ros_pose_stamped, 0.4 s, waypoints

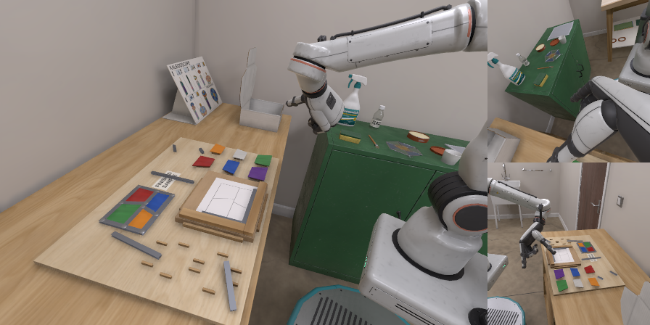R 505 -129 230, 53 -60 -60, -84 -39 -36, 97, tips 21 -16 175, 22 143 178, 9 62 106, -14 57 93, -30 55 85. Base. Camera 285 674 484, 43 -75 -51, -83 -55 12
pose: {position: {x: 0.5049, y: -0.1290, z: 0.2302}, orientation: {x: 0.709, y: -0.544, z: 0.441, w: 0.083}}
gripper: {position: 0.0969}
thumb: {thumb_x: 0.0214, thumb_y: -0.0158, thumb_z: 0.1752}
index: {index_x: 0.0217, index_y: 0.1432, index_z: 0.1779}
middle: {middle_x: 0.0086, middle_y: 0.0618, middle_z: 0.1057}
ring: {ring_x: -0.0144, ring_y: 0.0567, ring_z: 0.0934}
little: {little_x: -0.0303, little_y: 0.0553, little_z: 0.0849}
base: {forward: 0.0000, left: 0.0000, turn_left: 0.000}

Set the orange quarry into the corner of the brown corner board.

pose: {position: {x: 0.5046, y: -0.1294, z: 0.1887}, orientation: {x: 0.709, y: -0.544, z: 0.441, w: 0.083}}
gripper: {position: 0.0973}
thumb: {thumb_x: 0.0212, thumb_y: -0.0155, thumb_z: 0.1753}
index: {index_x: 0.0215, index_y: 0.1484, index_z: 0.1759}
middle: {middle_x: 0.0085, middle_y: 0.0617, middle_z: 0.1056}
ring: {ring_x: -0.0146, ring_y: 0.0568, ring_z: 0.0934}
little: {little_x: -0.0299, little_y: 0.0553, little_z: 0.0846}
